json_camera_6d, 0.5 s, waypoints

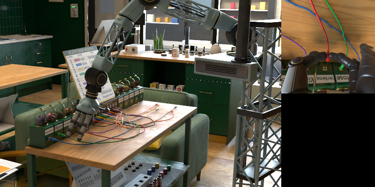R -279 187 2085, -25 96 16, -27 9 -96, 3, tips 0 -15 158, 30 105 172, 0 12 160, -30 94 177. Base. Camera 1569, 2 -98 -22
{"arm": {"position": [-0.279, 0.187, 2.085], "rotation": [0.930, 0.281, -0.239, -0.274, 0.093, -0.957], "gripper": 0.003, "thumb": [0.000, -0.015, 0.158], "index": [0.030, 0.105, 0.172], "middle": [0.000, 0.012, 0.160], "ring": [-0.030, 0.094, 0.177]}, "base": [0.000, 0.000, 0.000]}

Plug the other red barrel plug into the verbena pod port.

{"arm": {"position": [-0.310, 0.186, 2.095], "rotation": [0.890, 0.242, -0.385, -0.396, -0.006, -0.918], "gripper": 0.000, "thumb": [0.000, -0.007, 0.154], "index": [0.030, 0.098, 0.175], "middle": [0.000, -0.001, 0.154], "ring": [-0.030, 0.093, 0.177]}, "base": [0.000, 0.000, 0.000]}
